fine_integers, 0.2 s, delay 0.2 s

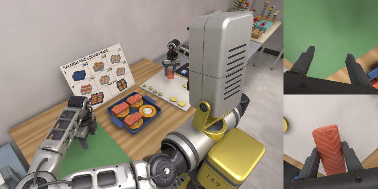R 541 -384 93, 1 -1 -100, 49 87 -1, 43. L 376 300 122, 0 0 -100, 64 -77 0, 62. Base. Camera -89 412 755, 57 -50 -65, -64 -77 3
54073,-38387,9296,7950,30311,-129,4276,37577,29991,12167,-29522,-10722,-8,6181,0,0,0

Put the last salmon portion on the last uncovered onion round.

50109,-28790,9472,12440,28853,-59,3696,37580,29992,12166,-29522,-10721,-15,6181,-4,0,0
